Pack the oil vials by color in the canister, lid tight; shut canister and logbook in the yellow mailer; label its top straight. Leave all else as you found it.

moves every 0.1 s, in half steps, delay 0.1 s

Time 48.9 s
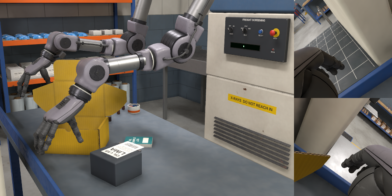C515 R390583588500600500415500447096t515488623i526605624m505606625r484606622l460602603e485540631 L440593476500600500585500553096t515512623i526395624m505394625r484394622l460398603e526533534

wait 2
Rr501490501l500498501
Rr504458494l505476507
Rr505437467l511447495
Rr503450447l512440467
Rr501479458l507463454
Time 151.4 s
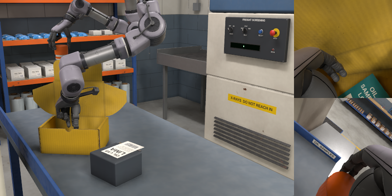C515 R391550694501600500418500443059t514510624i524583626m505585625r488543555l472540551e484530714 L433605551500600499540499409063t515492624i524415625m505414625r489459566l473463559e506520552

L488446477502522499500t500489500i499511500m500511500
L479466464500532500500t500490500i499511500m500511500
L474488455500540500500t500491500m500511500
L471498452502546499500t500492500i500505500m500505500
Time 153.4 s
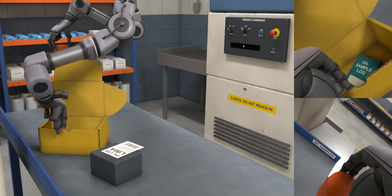C515 R391550694500600500418500443059t514510624i524583626m505585625r488543555l472540551e484530714 L424605535500600500489500401011t515466624i522440626m505440625r489460566l473463560e479521549

L498512501t500496500i499506500m500505500
Lt500496500i499506499m500505500
L500500500t500501500m500505500
Lt500496499m500501499
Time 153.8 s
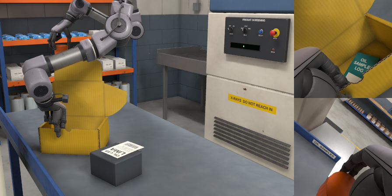C515 R391550694500600500418500443059t514510624i524583626m505585625r488543555l472540551e484530714 L424607535500600499489499401001t515463625i521447626m505446625r489460566l473463560e476521550

Lt501487496i500506498m500503498r500499498l500500498
Lt502479492i499509496m500506496r500500497
Lt503479491i499511495m500508495r500500497l500500497
L503500505500502500500i499512495m500509495r500500497
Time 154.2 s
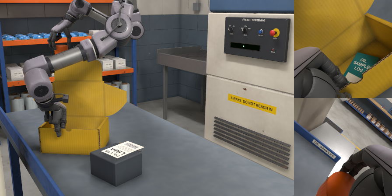C515 R391550694500600500418500443059t514510624i524583626m505585625r488543555l472540551e484530714 L424607535500600499489499401000t515460624i521448625m505447624r489460563l473463558e477521550

L511500514500506500500r500500497l500500498
L521500525500510500500m500508496r500500497l500500498
L528502532500512500500r500499497l500500498
L530502535500512500500
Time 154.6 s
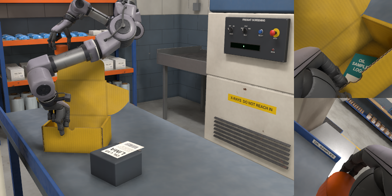C515 R391550694500600500418500443059t514510624i524583626m505585625r488543555l472540551e484530714 L427607538500600499484499401000t515461624i521448625m505448624r489460560l473462555e480522551

L530500535502514499500i499513495m500507497r500499498l500499498
L529500534502514499500
L529500534500514500500t502480492r500499498l500499498
L530500535500514500500
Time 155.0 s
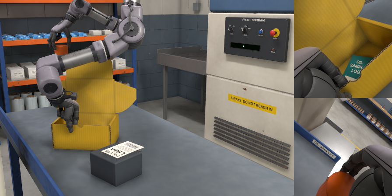C515 R391550694500600500418500443059t514510624i524583626m505585625r488543555l472540551e484530714 L434607546500600500474500403000t515461624i521447626m505449624r488459557l473462553e487524555

L530500535500514500500
L529500534500512500500r500499499l500499499
L530500533500512500500
L527500530500512500500
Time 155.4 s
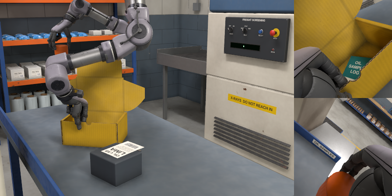C515 R391550694500600500418500443059t514510624i524583626m505585625r488543555l472540551e484530714 L440607553500600499465499406000t515461624i521447626m505449624r488457556l472461552e494526559

L520500523500510500500
L511500514
L506500506
hold
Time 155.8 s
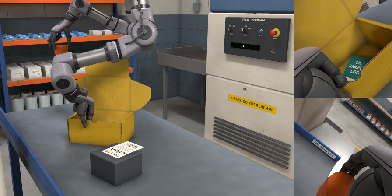C515 R391550694500600500418500443059t514510624i524583626m505585625r488543555l472540551e484530714 L444607557500600499460499409000t515461624i521447626m505449624r488457555l472460551e498526563

L500500500500502500500
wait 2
L499500498t501490496i499507497m500503498
Lt500501500i500501500m500501500
Rt505539490 L498500497i500499500m500499500
